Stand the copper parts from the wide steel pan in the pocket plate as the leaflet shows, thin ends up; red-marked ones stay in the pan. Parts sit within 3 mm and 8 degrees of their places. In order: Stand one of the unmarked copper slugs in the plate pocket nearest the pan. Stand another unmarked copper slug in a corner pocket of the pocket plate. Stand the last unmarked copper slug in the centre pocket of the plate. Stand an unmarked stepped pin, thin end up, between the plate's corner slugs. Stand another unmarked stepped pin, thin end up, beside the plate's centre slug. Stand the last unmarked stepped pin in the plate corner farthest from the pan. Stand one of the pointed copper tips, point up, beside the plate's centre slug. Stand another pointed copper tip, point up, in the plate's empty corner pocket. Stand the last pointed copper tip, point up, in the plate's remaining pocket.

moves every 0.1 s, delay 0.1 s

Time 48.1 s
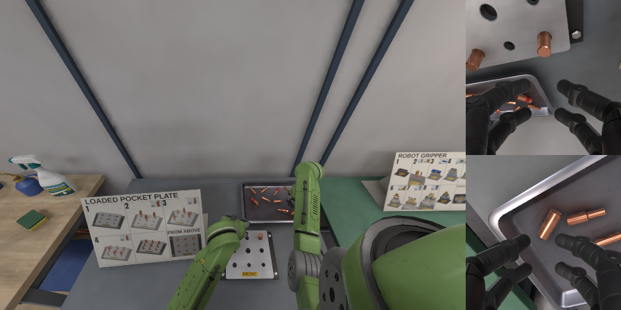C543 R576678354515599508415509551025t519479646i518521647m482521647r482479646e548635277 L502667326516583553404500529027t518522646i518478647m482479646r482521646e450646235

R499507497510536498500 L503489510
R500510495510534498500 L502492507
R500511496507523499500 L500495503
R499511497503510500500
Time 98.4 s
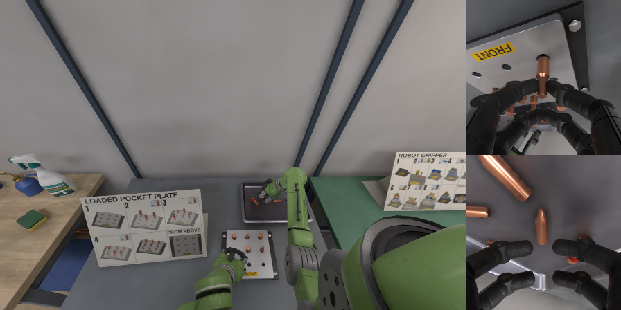C543 R537688374461588527442500418017t518483630i518517630m482517631r482483630e547636281 L501676299522582553407502536004t518508647i518489647m482495645r482505645e431641215

R499509500 L500504499t500485493m500517491r500483491
R500507499t500503500i500498500m500497500r500503500 L499504499i500522490
R500505498t500505500i500496500m500495500r500505500 L499504499
R500503498m500495500 L500504499
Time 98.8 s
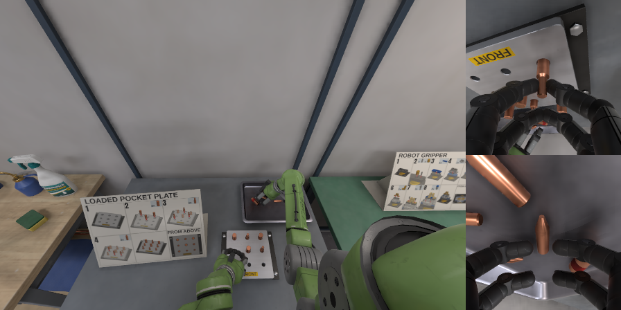C543 R536692374461588527442499418017t518484630i518517630m482516631r482483630e547637282 L501678299522582553407502536004t518508647i518489647m482495645r482505645e431641215

Rt500504500i500496500m500495500r500505500 L500504499r500484492
Rt500500501i500496501m500495500r500505500 L500503499
Rt500497500i500501500m500495500r500505500
Rt500497500i500501500m500495500r500505500
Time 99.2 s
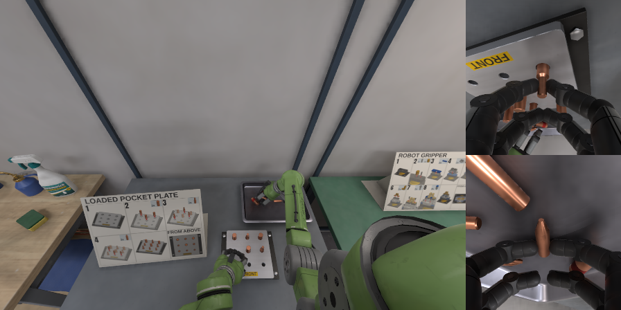C543 R536693374462588527442500418009t518488630i518513630m482510631r482490631e547637282 L501680299522582553407502536004t518508647i518489647m482495645r482505645e431641215

Rm500495500r500505500
Rt500503500i500496499m500497498r500503498
Rt500507498i500490496m500492494r500507495
Rt500509496i500487494m500489492r500511492
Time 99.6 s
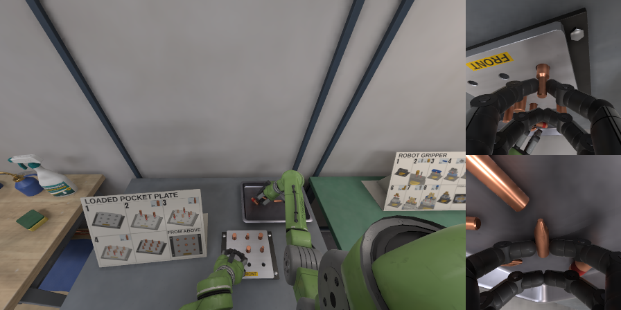C543 R536693374462588527442500418010t518486630i518513630m482506631r482493631e547637282 L501680299522582553407502536004t518508647i518489647m482495645r482505645e431641215

Lt500489495i500516493m500512494r500487494
R500497499t500508496i500487493m500489493 L500500499t500496498i500506498m500504498r500496498
R500493499 Lt500501500i500499500m500499500r500501500
R500484500500501500500t500506497i500489495m500491495r500509495 Lt500501500i500499500m500499500
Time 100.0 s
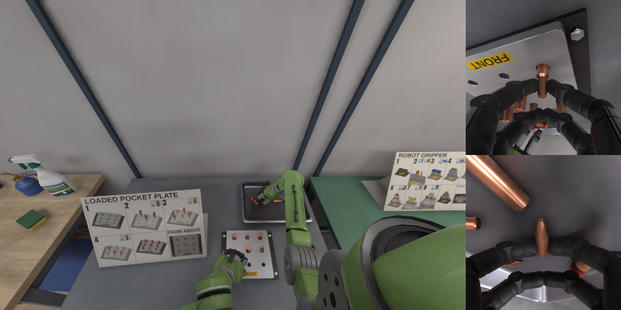C543 R536693374462588527442500418006t518488630i518511630m482506630r482494630e547637282 L501680299522582553407502536005t518509647i518488647m482494645r482506645e431641215

R500477500498504502500t500504498i500493497m500494497r500506497 Lt500501500i500498500m500499500r500502500
R501475501492513507500t500503499i500494498m500496498r500504498 L499500498t500502500i500498500m500498500r500502500
R502477503487522511500t500504498i500493496m500495497r500505497 Lt500506500i500495500m500494500r500506500
R503482504483527513500i500492496m500494497r500506497 L500500499t500507499i500495499m500492500r500508500
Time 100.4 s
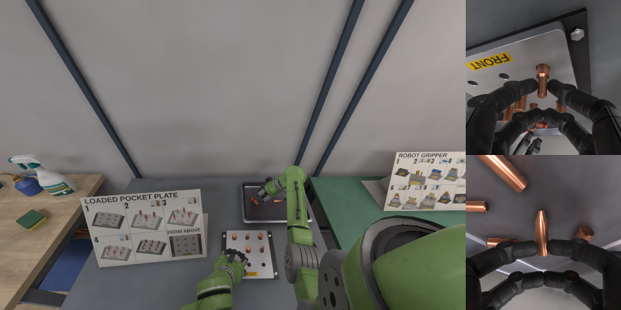C543 R536685375460588526436494424006t518488630i518511631m482506630r482494630e547634282 L501680299522582553407502536009t518511647i518486647m482492646r482508645e430641215

R503486504482528514500t500506497i500491495m500492496r500507496 L500499499i500497500m500492501r500507501
R503488504481528514500t500507496i500490494m500491495r500509495 L500494499t500502500i500499500r500505501
R503488504481528513500i500489493m500490494r500510494 L500487500i500501500
R502489504480528512500t500508495i500488492m500489493r500511493 L500476504
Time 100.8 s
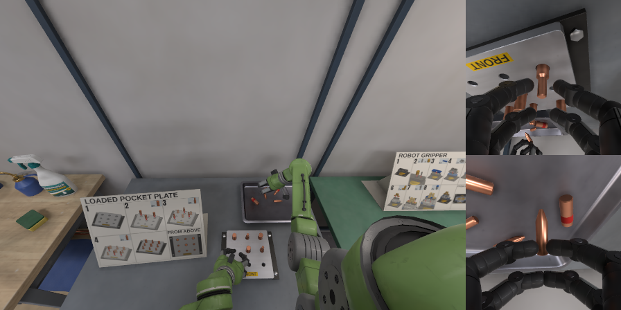C543 R537679376453585522416464459006t518488631i518511631m482506630r482494630e550629288 L501680298522582553407502536020t518518646i518482647m482484646r482516646e430641215

R502490504479527512500 L501468510500501499500t500501500i500499500m500498500r500502500
R501491504479527512500t501509495i500487492m500488493r500512493 L504466524i500499500
R500493504478527511500 L506471539500502498500
R499494505477526511500 L507477548499504497500
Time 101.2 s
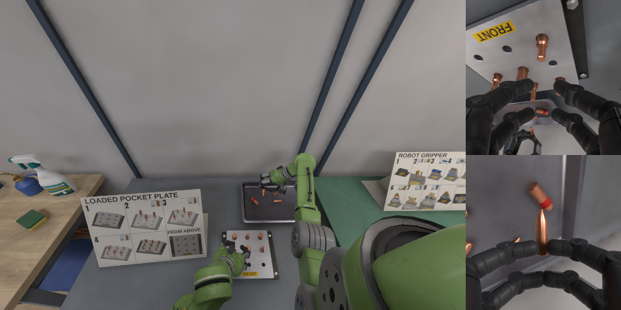C543 R538675378446582517417444506006t518488631i518511631m482506630r482494630e552623293 L501668304523582552407503537021t518518647i518482647m482482646r482518646e436640218

R498494505477525510500 L506482550499506496500
R497495505476526510500 L506482552499506495500
R496496504476526509500 L506483551500506495500
R495496504475525509500e505489514 L506483550500506494500
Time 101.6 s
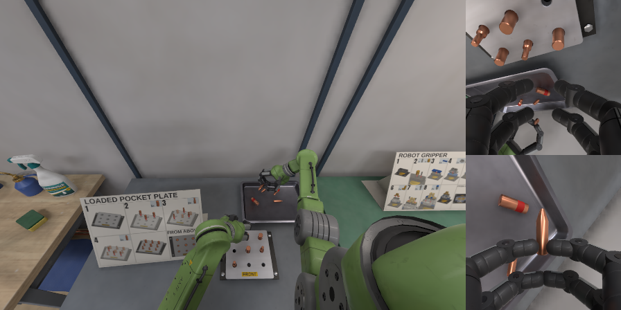C543 R537673380439578512438443553006t519489631i518511631m482505630r482494630e554617299 L504660324531582549410508543021t518519647i518481647m482482646r482518646e449640233

R494496503475524509500e504493514 L506484550500506494500
R494497503474524508500e503498513 L506484550500505495500e508493528
R493497502473524507500e503500512 L507484550500505495500e511486549
R491495502473523507500 L507484550499506495500
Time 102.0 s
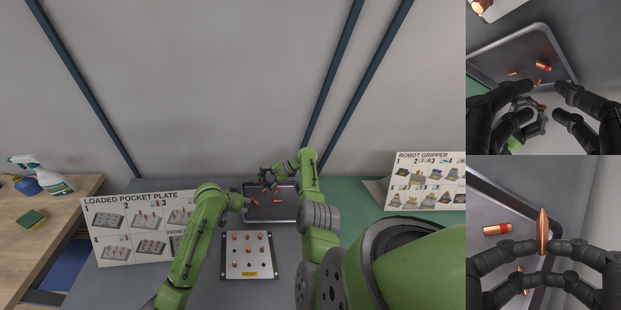C543 R535672382432573507469463588006t519489631i518511631m482505630r482494630e556614304 L508654345541579546415515550021t518519647i518481647m482482646r482518646e456636251

R488495502473522507500 L506484551499506495500
R484493503477519506500 L507484551500505495500
R480494502481515504500 L508487550500505495500
R481494501489508502500 L510493544500503496500
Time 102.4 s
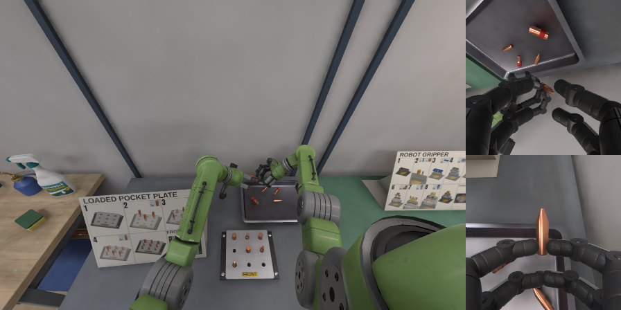C543 R530669383427568502501498600006t519489631i518511631m482505630r482494630e556609309 L511646367550577540421522557021t518519647i518481647m482482646r482518646e459626272

R485495500 L512500537501502498500
R492498498t499508495i501489494m500490494r500510494 L512506523
Rt499506496i501492496m500493496r500507496 L510509510
Rt500505497i501494497m500495497r500505497 L506508501
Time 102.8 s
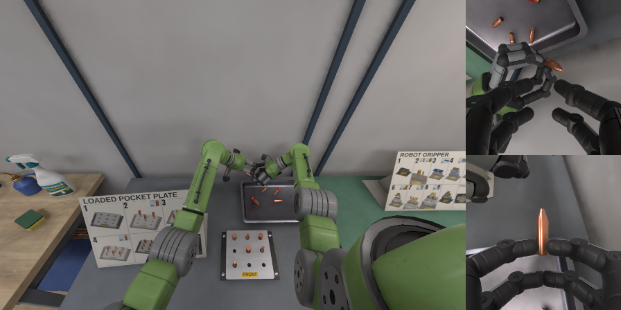C543 R524668384426567501508508599006t519489631i518511631m482505630r482494630e554607309 L516645383554575538424525560021t518519647i518481647m482482646r482518646e462617286

Ri501494497
Ri501493497 L500500498
Ri501493496 L499500498500500499500
R499499499500501500500
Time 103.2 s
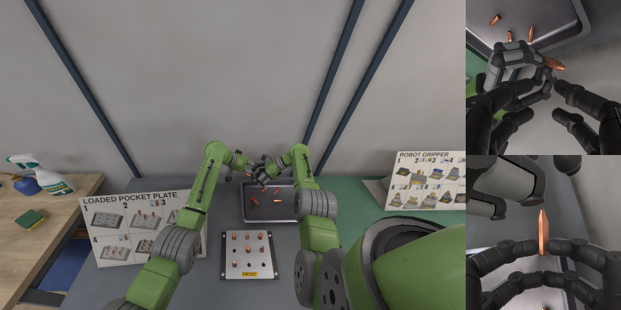C543 R524668384426567501508508599006t519489631i518511631m482506630r482494630e554607310 L517647384554575538424524560021t518519647i518481647m482482646r482518646e463617287

hold
R499498498
L500499498
hold
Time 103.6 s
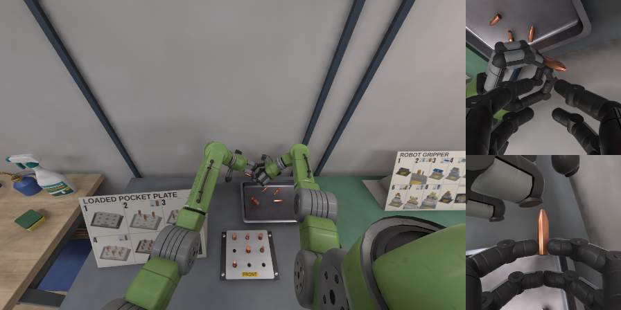C543 R524668384426567501509508599006t519489631i518511631m482506630r482494630e554607309 L517647384555574538424525560021t518519647i518481647m482482646r482518646e463617286

hold
hold
R498500499503503506500e503511496 Le500498502
R498501499506506514500i501493496e505523488 Le500497502
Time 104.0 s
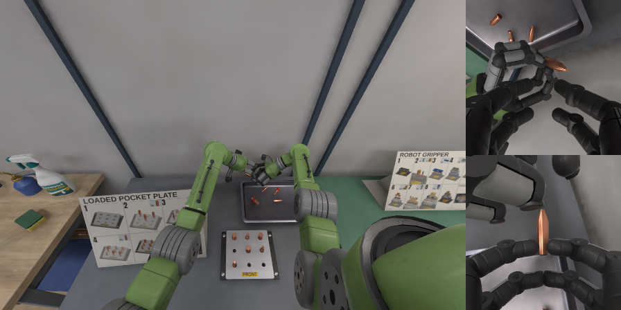C543 R524668384425567502509507599006t519489631i518511631m482506630r482494630e554607309 L517647384555574538424525560021t518519647i518481647m482482646r482518646e463617286

R497502497508509521500i501492496m500494497r500506497
R497500498510512526500t499506496i501491495m500493496r500507496
R496501498510513528500i501490494m500491495r500509495
R495502499510512528500t500507495i501489493m500490494r500510494
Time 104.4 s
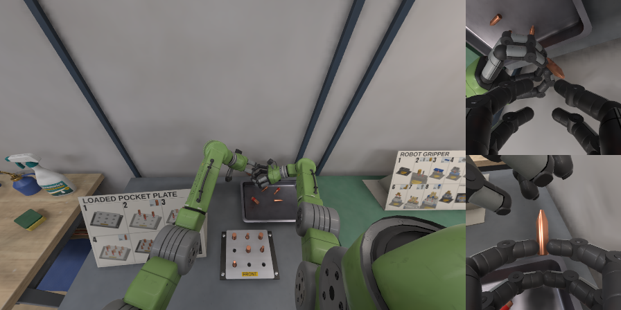C543 R522667385410540520522500598006t518489631i518511631m482506630r482494630e556616303 L517647384555574538424525560021t518519647i518481647m482482646r482518646e463616286

R495500500509510523500t500508495i501487493m500489494r500511494
R497500499506508517500i501486492m500488493r500512493
R498499499504505509500i501488493m500490494r500510494
R499499498502502504500t500507496i501489494m500491495r500509495
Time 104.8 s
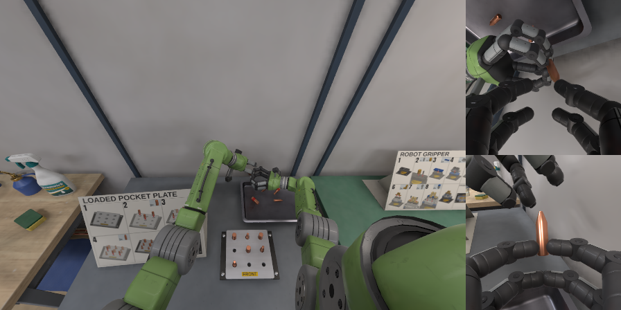C543 R521667385407510534534498594006t518489631i518511631m482505630r482494630e557624298 L517647384555574538424525560021t518519647i518481647m482482646r482518646e463616286

Rt500504497i501493496m500495497r500505497
Ri501493496
Ri501493496e501493506 L499500499500499500500e500493499
Ri501493496 L498502500499496499500e500494499
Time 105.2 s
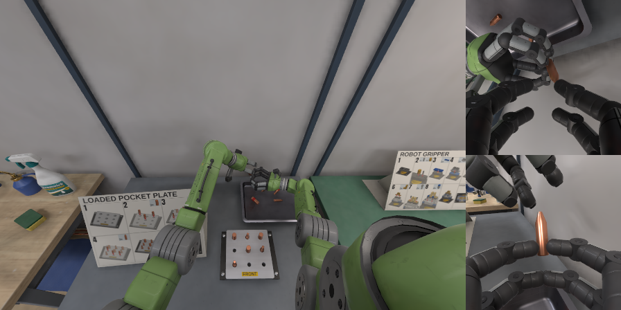C543 R521667385407508535535498594006t518489631i518511631m482506630r482494630e557625298 L517647384555574538424525560021t518519647i518481647m482482646r482518646e463616287

Ri501493496 L498505502497493497500
Ri501493496 L497510502495489495500
Ri501493496 L496508504495486493500
L497508504495484492500
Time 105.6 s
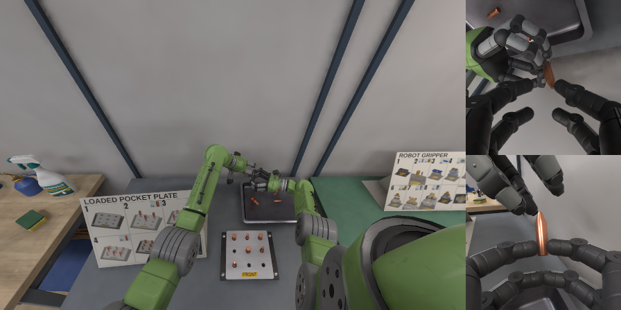C543 R521668385407508535535498594006t518489631i518511631m482506630r482494630e557625299 L517651385554574541419532549021t518519647i518481647m482482646r482518646e462617286

L499508504495485492500
L502508504497490494500
L503509504499495497500t500497500i500503500m500502500r500498500
L504506503t500495500i500506500m500505500r500496500
